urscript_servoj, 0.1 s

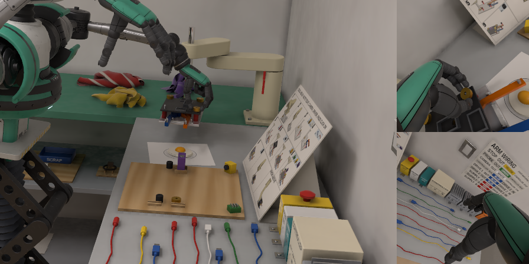R joints 10 98 38 94 97 -96 9, 393 -472 456, 0 0 -100, 100 0 0, 96, tips 15 -12 123, 21 106 124, 4 106 125, -13 107 122, -28 104 102. L joints 112 94 -112 112 -106 51 -159, 467 425 135, 1 0 -100, -100 3 -1, 21, tips 15 -29 124, 24 -65 125, 6 -65 126, -10 -41 58, -22 -41 53. Torso joints 291. Base. Camera 566 -1638 713, -4 95 -31, 99 7 8
servoj([0.1810, 1.7150, 0.6575, 1.6347, 1.7014, -1.6688, 0.1529]) # right
rq_move(0) # right
set_thumb([0.015, -0.012, 0.123]) # right
set_index([0.021, 0.106, 0.124]) # right
set_middle([0.004, 0.106, 0.125]) # right
set_ring([-0.013, 0.107, 0.122]) # right
set_little([-0.028, 0.104, 0.102]) # right
servoj([1.9523, 1.6460, -1.9563, 1.9500, -1.8456, 0.8825, -2.7710]) # left
rq_move(200) # left
set_thumb([0.015, -0.029, 0.124]) # left
set_index([0.024, -0.065, 0.125]) # left
set_middle([0.006, -0.065, 0.126]) # left
set_ring([-0.010, -0.041, 0.058]) # left
set_little([-0.022, -0.041, 0.053]) # left
set_torso([0.291])
set_base([0.000, 0.000, 0.0000])

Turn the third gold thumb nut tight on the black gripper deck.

servoj([1.9307, 1.6207, -1.9391, 2.0114, -2.0531, 0.9956, -2.3652]) # left
rq_move(184) # left
set_thumb([0.015, -0.025, 0.124]) # left
set_index([0.024, -0.070, 0.125]) # left
set_middle([0.006, -0.070, 0.126]) # left
set_little([-0.021, -0.041, 0.052]) # left
set_base([0.000, 0.000, 0.0001])
